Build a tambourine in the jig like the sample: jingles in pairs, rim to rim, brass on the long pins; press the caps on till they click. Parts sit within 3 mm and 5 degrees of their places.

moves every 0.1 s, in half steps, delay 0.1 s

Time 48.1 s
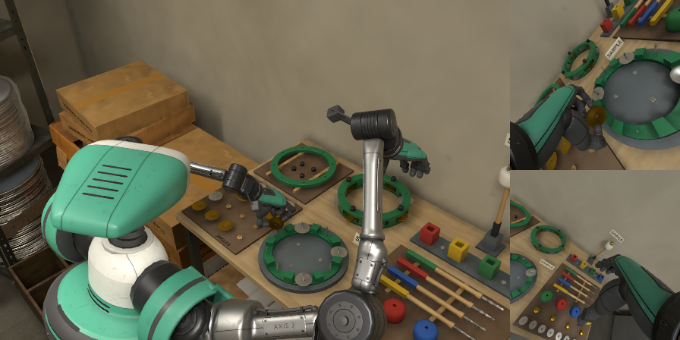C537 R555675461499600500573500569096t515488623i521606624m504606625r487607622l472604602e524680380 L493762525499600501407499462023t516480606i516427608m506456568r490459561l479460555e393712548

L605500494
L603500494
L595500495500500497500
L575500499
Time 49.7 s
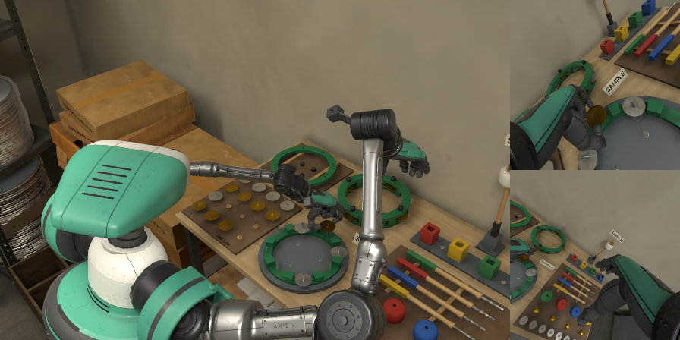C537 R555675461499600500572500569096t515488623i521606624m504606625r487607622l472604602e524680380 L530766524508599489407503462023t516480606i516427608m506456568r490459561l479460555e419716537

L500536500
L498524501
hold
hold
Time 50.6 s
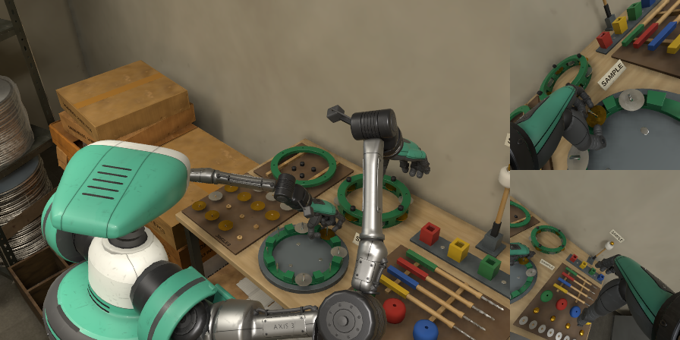C537 R555675461499600500572500569096t515488623i521606624m504606625r487607622l472604602e524680380 L530773524507599489407503462023t516480606i516427608m506456568r490459561l479460555e419720536

Lt500501500i500498500
Lt500502500i500497500
Lt499504501i499496500m500500501r500500501l500500501
Lt500505502i499495501m500500503r500500502l500500502
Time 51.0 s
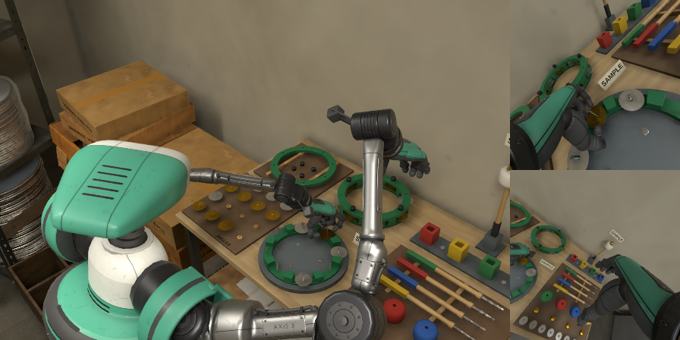C537 R555675461499600500572500569096t515488623i521606624m504606625r487607622l472604602e524680380 L530773524507599489407503462026t516482607i516425608m506456568r490459561l479460555e419720536

Lm500500504r500501503
Lm500500504r500501503l500500502
Lr500500502l500500502
L500496500r500500502
L500480500m500500501
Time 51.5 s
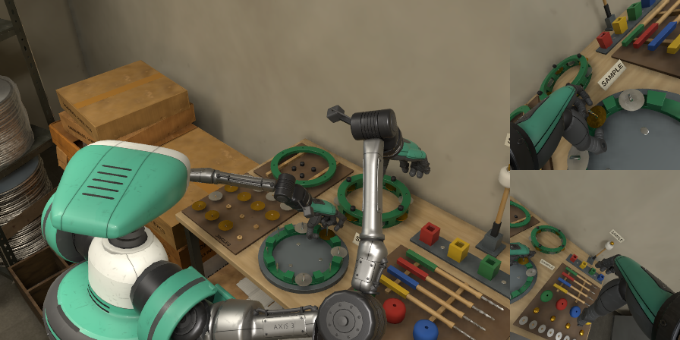C537 R555675461499600500572500569096t515488623i521606624m504606625r487607622l472604602e524680380 L530773524507599489407503462033t516486608i515421609m506456573r490460564l478460557e419720536

L496462501l500501501
L471448506501500502500
L442446512503500503500
L414460516503500503500e427476541
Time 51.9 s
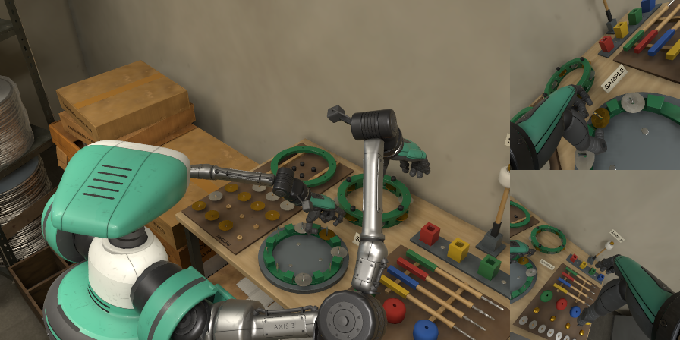C537 R555675461499600500573501569096t515488623i521606624m504606625r487607622l472604602e524680380 L528767524507599490407503462033t516486608i515421609m506456574r490460566l478461559e417717538

L398480519504500502500l501500500e410482542
L392494521505500503500e402488536
L389502521504500505500e400494527
L389500521504500505500e399492520
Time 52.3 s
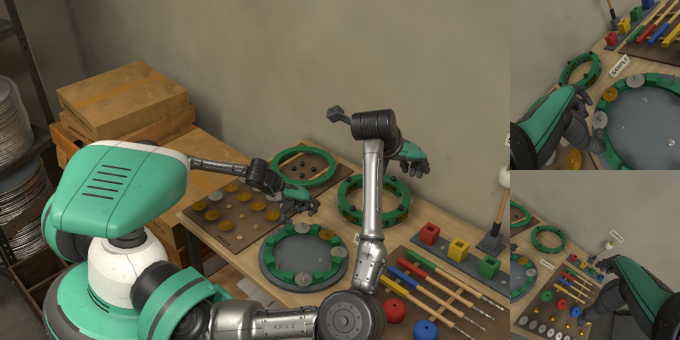C537 R555675461499600500572501569096t515488623i521606624m504606625r487607622l472604602e524680380 L508762528506600493408503462033t516486608i515421609m506456574r490460566l479461559e400714546

L388502519504500505500e398488513
L389500521505500506500e395488506
L389500521505500506500
L388504522504500505500
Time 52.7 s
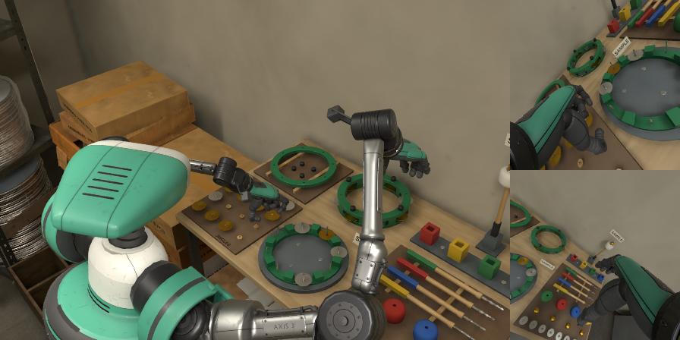C537 R555675461499600500572500569096t515488623i521606624m504606625r487607622l472604602e524680380 L485762533504600497408502462033t516486608i515421609m506456574r490460566l479461559e378712549

L389508521504500505500
L396518520504500505500
L409528517504502505500
L437534512
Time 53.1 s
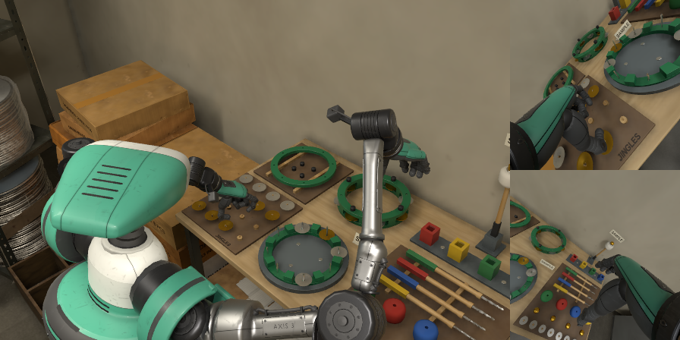C537 R555675461499600500572501569096t515488623i521606624m504606625r487607622l472604602e524680379 L463763537502600500408502462033t516486608i515421609m506456574r490460566l479461559e356710546

L468534506
L488524502500500503500
hold
hold
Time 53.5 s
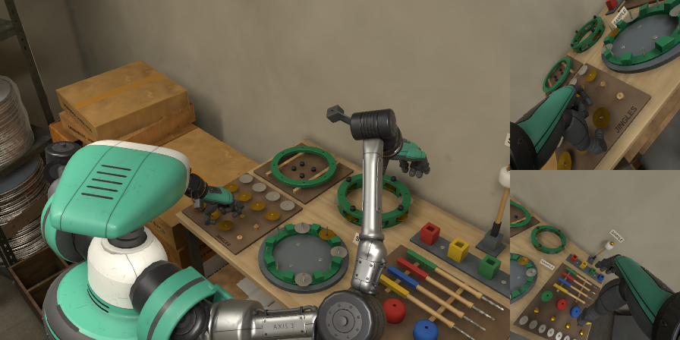C537 R555675461499600500573500569096t515488623i521606624m504606625r487607622l472604602e524680379 L454770539500600501407501462033t516486608i515421609m506456574r490460566l479461559e348709542

hold
hold
hold
L502510499
L500520497
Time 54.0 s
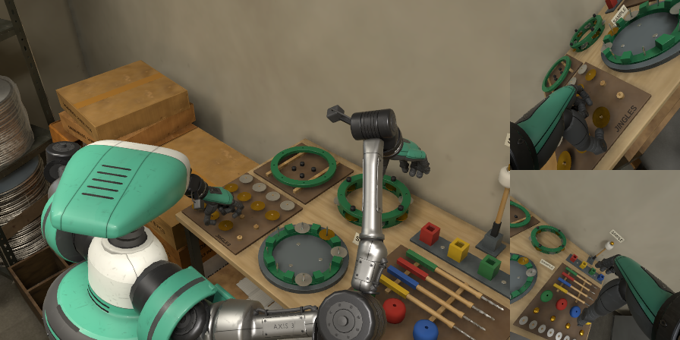C537 R555675461499600500572500569096t515488623i521606624m504606625r487607622l472604602e524680379 L454770539500600501407500462033t516486608i515421609m506456574r490460566l479461559e348709542

L499526498
L500524500
L500514500
hold
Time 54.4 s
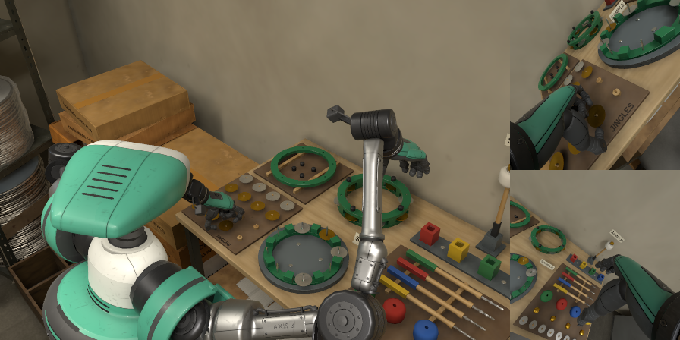C537 R555675461499600500572500569096t515488623i521606624m504606625r487607622l472604602e524680379 L454775538500600501407500462033t516486608i515421609m506456574r490460566l479461559e349711542

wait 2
Lt500494498i501505499
L500500500t501491498i501507499
Lt500498500i500502500m500500499r500500499l500500499
Lt500500499i500502499m500500501r499500500l500500501
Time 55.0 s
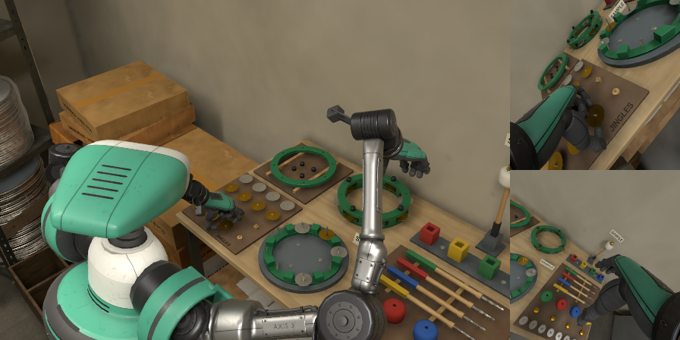C537 R555675461499600500572500569096t515488623i521606624m504606625r487607622l472604602e524680379 L454775538500600501407500462028t516483608i516423609m506456574r490460566l479461559e349711542

Lt500500499i501503498m500500499l500501500
Lt500498499m500500498r500500498l500500498
Lm500500497r500500497
Li500502500m500500497
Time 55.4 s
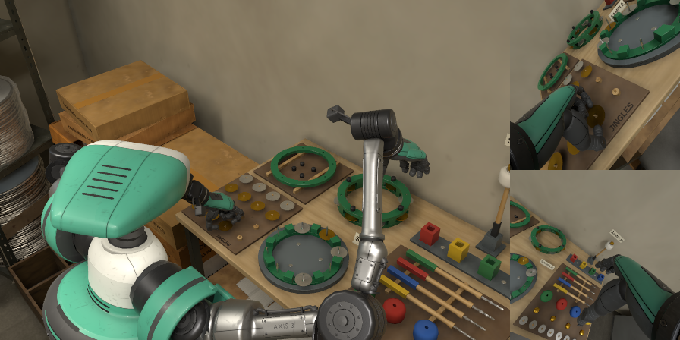C537 R555675461499600500573500569096t515488623i521606624m504606625r487607622l472604602e524680379 L454775538500600501407500462024t516481606i517427607m506456573r490460565l479461559e349711542

Lm500500497r500499498l500499498
Lm500500497r500499498
Lr500499498
Lt500498500i500503500
hold
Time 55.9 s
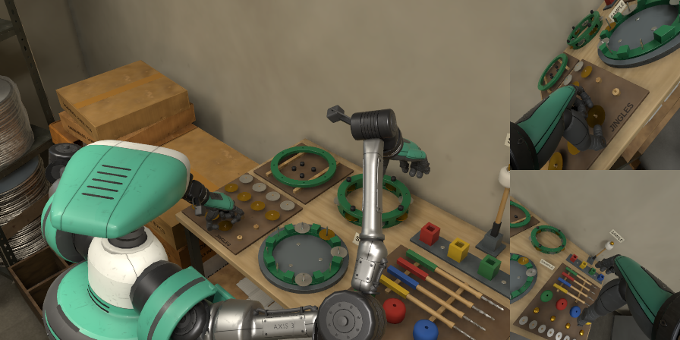C537 R555675461499600500572500569096t515488623i521606624m504606625r487607622l472604602e524680379 L454775538500600501407500462023t516480606i517427607m506456568r490459561l478460556e349711542

hold
L500498500
L500490500
L500478500
L505462493
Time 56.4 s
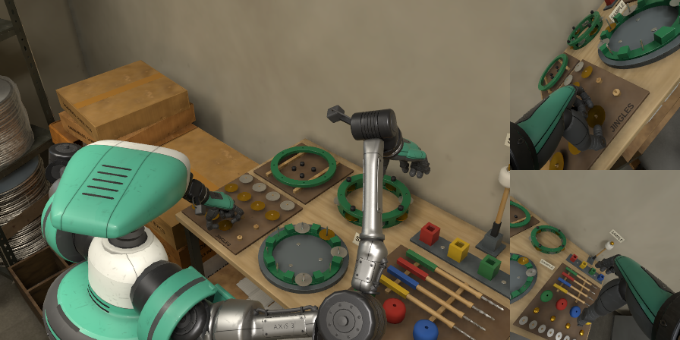C537 R555675461499600500573501569096t515488623i521606624m504606625r487607622l472604602e524680379 L454774538500600501407500462023t516480607i517427608m506456568r490459561l478460556e349711542

L514446480
L532446460e536492517
L550460439e565498526
L563478423
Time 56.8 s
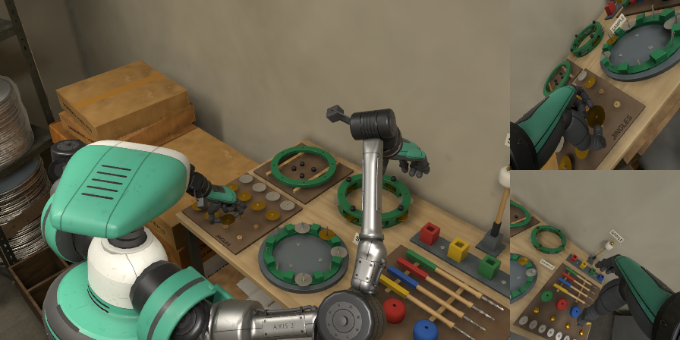C537 R555675461499600500573500569096t515488623i521606624m504606625r487607622l472604602e524680380 L459764533500600501407500462023t516480607i517427608m506456568r490459561l478460556e351709544

L566490417
L566498417499498498500
L566500417
L565500416e613514501
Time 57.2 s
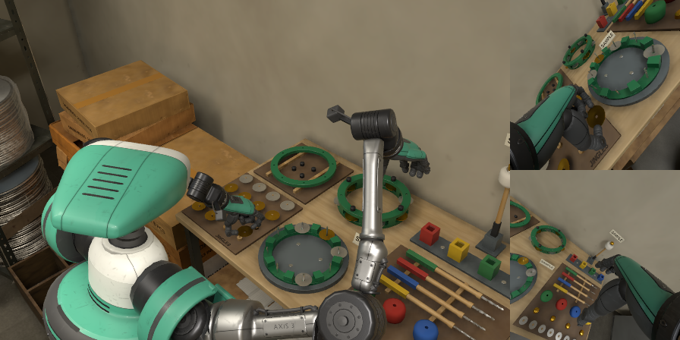C537 R555675461499600500573500569096t515488623i521606624m504606625r487607622l472604602e524680380 L472762516500600501408500462023t516480607i517427608m506456568r490459561l478460556e371712549

L565500416e616510491
L565498419e611510482
L562498421e604510474
L551498433
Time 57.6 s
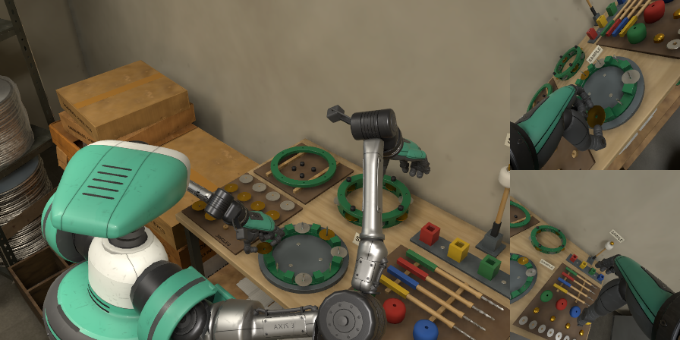C537 R555675461499600500573500569096t515488623i521606624m504606625r487607622l472604602e524680380 L485762499500600501408500462023t516480607i517427608m506456568r490459561l478460556e395715547

L537500450
L522500471
hold
hold
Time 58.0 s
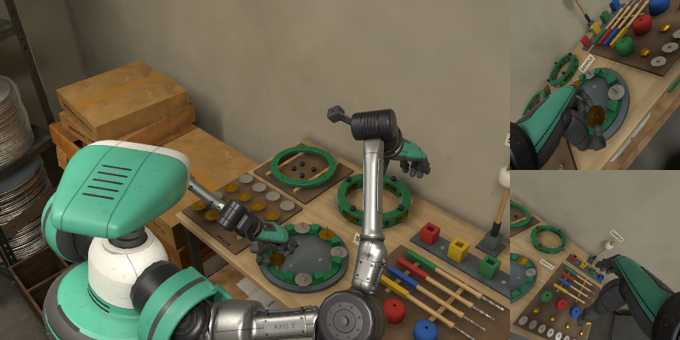C537 R555675461499600500573501569096t515488623i521606624m504606625r487607622l472604602e524680379 L492763490500600501408500462023t516480607i517427608m506456568r490459561l478460556e409717542

hold
hold
L500502500
L498506501
L498514501
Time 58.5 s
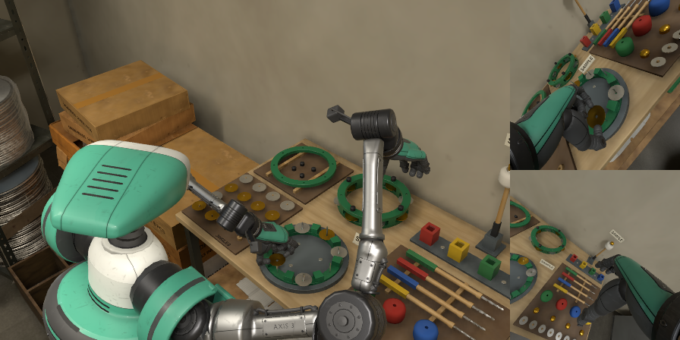C537 R555675461499600500572500569096t515488623i521606624m504606625r487607622l472604602e524680379 L492763490500600501408500462023t516480607i517427608m506456568r490459561l478460556e409717542

L498520501
L500528500
L500534500
L499538498
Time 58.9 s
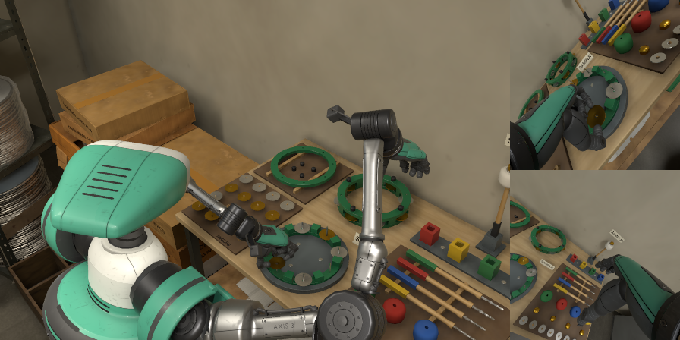C537 R555675461499600500573500569096t515488623i521606624m504606625r487607622l472604602e524680379 L492767490500600501408500462023t516480607i517427608m506456568r490459561l478460556e409719542

L497536500e497510500
L498522501
hold
hold
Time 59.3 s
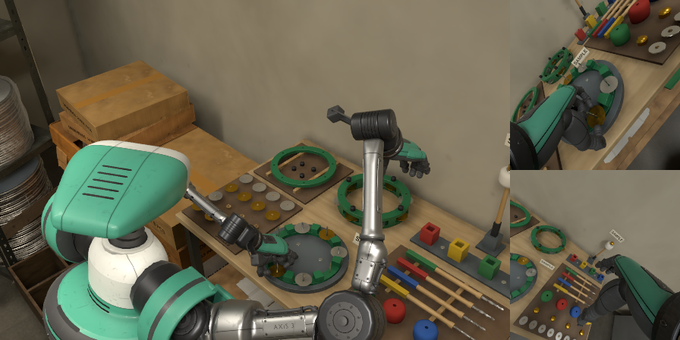C537 R555675461499600500573501569096t515488623i521606624m504606625r487607622l472604602e524680380 L492774490500600501408500462023t516480607i517427608m506456568r490459561l478460556e408721542

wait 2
Li500502499
Lt500499500i500501500
Lt500501500i500499500
Lt500502500i500498500
Lt499503500i500497500
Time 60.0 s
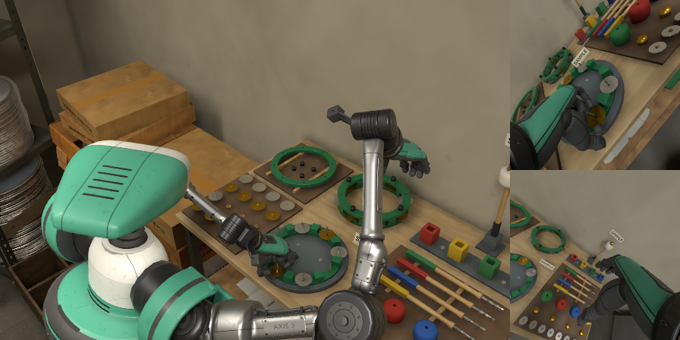C537 R555675461499600500572500569096t515488623i521606624m504606625r487607622l472604602e524680380 L492774490500600501408500462024t516480607i516427608m506456568r490459561l478460556e408721542

Lt499505501i499495500m500500502r500500501l500500501
Li499495501m500500504r500500502l500500502
Lm500500504
L499496498m500500503r500500502l500500502
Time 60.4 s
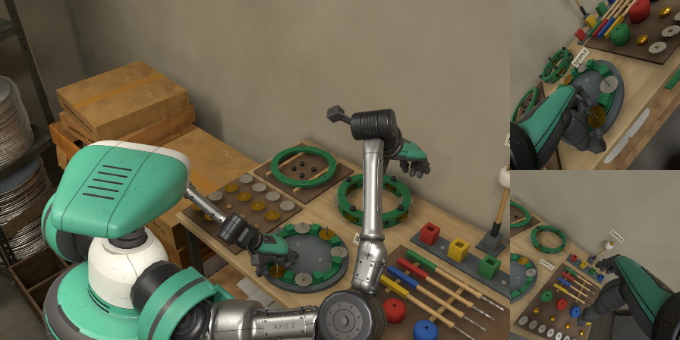C537 R555675461499600500572500569096t515488623i521606624m504606625r487607622l472604602e524680380 L492774490500600501408500462031t515485608i516422608m506457570r490459562l478460556e408721542

L499482498m500500502r500500502
L498464504r500500502
L488450523m500500501
L474446546r500501501l501501501
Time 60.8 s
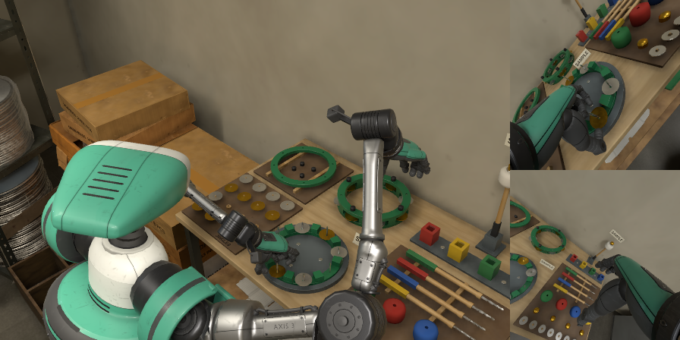C537 R555675461499600500573500569096t515488623i521606624m504606625r487607622l472604602e524680380 L492771490500600501408500462032t515486608i516421609m506457573r490459564l478460558e408720542

L457462570r500501501
L449480588e401476529
L444494595e392478521
L444498595e393482513
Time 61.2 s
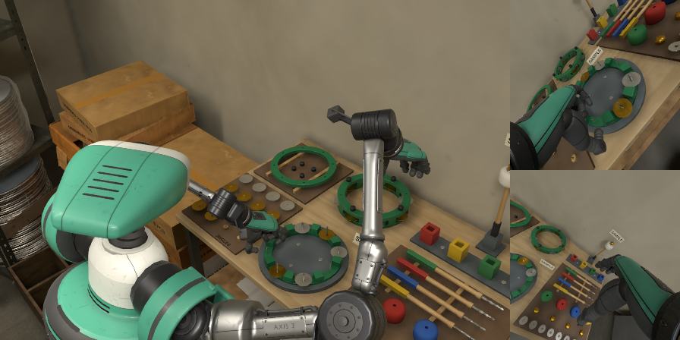C537 R555675461499600500572500569096t515488623i521606624m504606625r487607622l472604602e524680380 L484762504500600501408501462032t515486608i516421609m506457574r490460566l479461559e394715548

L444500595e396486504
L444500595e400486496
L446500594e404486490
L446500594501500502500e412482486
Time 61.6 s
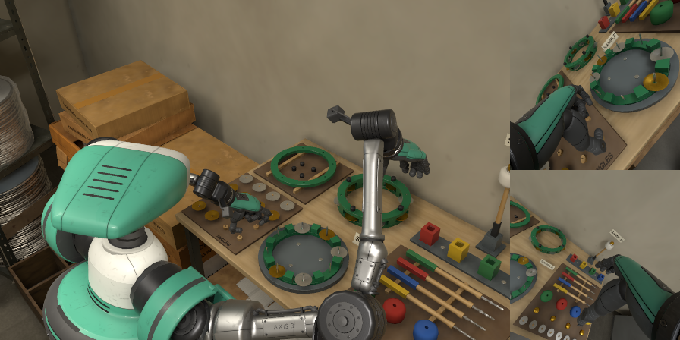C537 R555675461499600500573501569096t515488623i521606624m504606625r487607622l472604602e524680380 L473762523500600501408500462032t515486608i516421609m506457574r490460566l479461559e372712549

L444500595
L444498595
L444500595
L446500594
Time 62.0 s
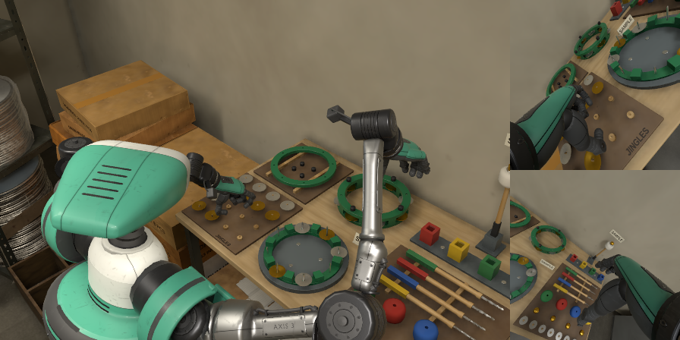C537 R555675461499600500572500569096t515488623i521606624m504606625r487607622l472604602e524680380 L462762543500600501408500462032t515486608i516421609m506457574r490460566l479461559e355708545

L444502592
L444506592
L448516587
L456526574
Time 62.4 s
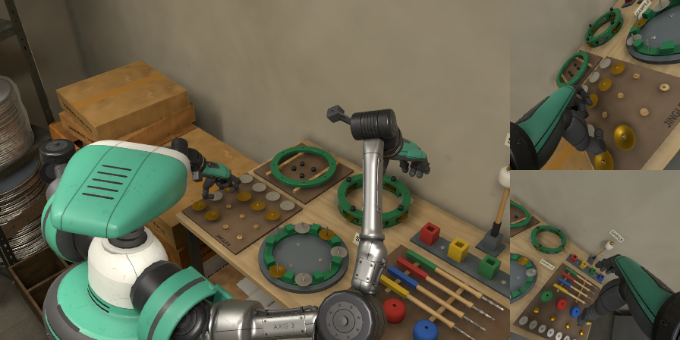C537 R555675461499600500572500569096t515488623i521606624m504606625r487607622l472604602e524680380 L452763560500600501408500462032t515486608i516421609m506457574r490460566l479461559e345707541

L470534552
L485532526
L495520507
L498506501
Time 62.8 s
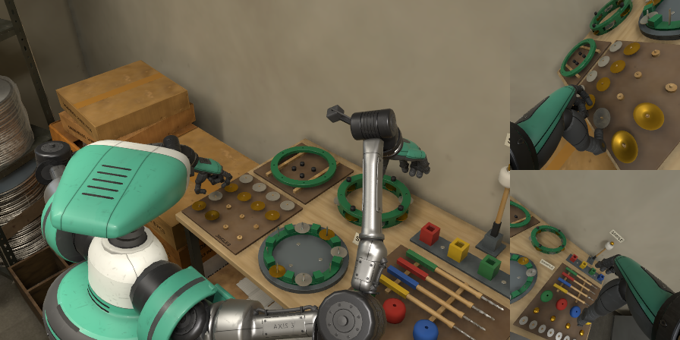C537 R555675461499600500573500569096t515488623i521606624m504606625r487607622l472604602e524680380 L445769574500600500408500462032t515486608i516421609m506457574r490460566l479461559e342707539

hold
hold
L502510499
L504520499
L504526499
